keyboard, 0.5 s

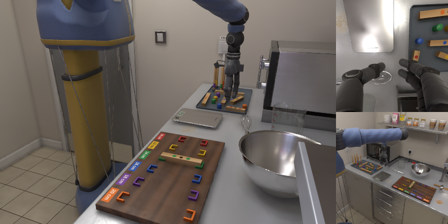R 296 379 1141, 1 100 0, 46 -1 89, 33, tips 0 -29 176, 15 27 178, -15 27 178. Base. Camera 498, 0 38 93, 100 0 0

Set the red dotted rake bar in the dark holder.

> d45 f26 w77 e1 x1
